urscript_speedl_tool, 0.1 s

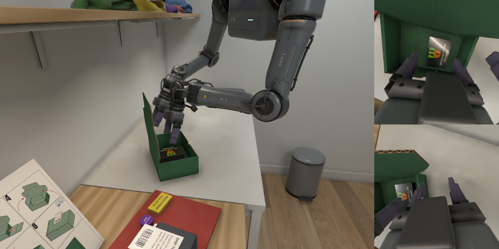R -171 462 1029, -45 86 -24, -35 8 94, 58. L -86 465 884, -25 96 -8, -33 0 95, 89. Base. Camera 582, -1 42 91, 100 3 0

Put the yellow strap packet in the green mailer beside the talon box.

speedl(in_tool([0.000, 0.000, 0.000, 0.00, 0.00, 0.00]), a=5) # right
rq_move(97) # right
speedl(in_tool([0.025, -0.230, -0.052, 0.27, 0.22, -0.56]), a=5) # left
rq_move(14) # left
set_base([0.000, 0.000, 0.00])
